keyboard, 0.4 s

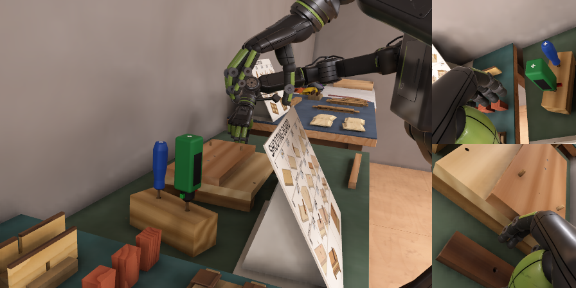R 120 358 1334, 0 100 1, -33 1 -94, 62, tips 15 8 125, 24 85 126, 7 85 126, -10 40 66, -21 39 60. L 83 88 657, 0 100 1, 100 0 1, 72, tips 15 -3 125, 21 -91 126, 4 -90 125, -12 -92 122, -28 -93 108. Base. Camera 408, 2 26 97, 100 -7 0

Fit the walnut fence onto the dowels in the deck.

R> a5 f21 w3 x9 thumb 0 5 0 index 0 -4 0 middle 0 -5 0
